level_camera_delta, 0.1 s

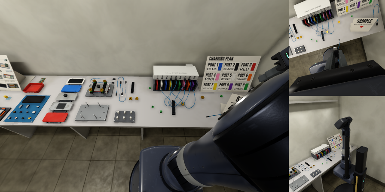R 410 257 276, 1 96 29, 100 -1 -2, 15. Base. Head 0 52. Camera 1541, 0 79 61, 100 0 0

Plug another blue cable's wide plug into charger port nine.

R496501497499500501485 B500500500 E499499
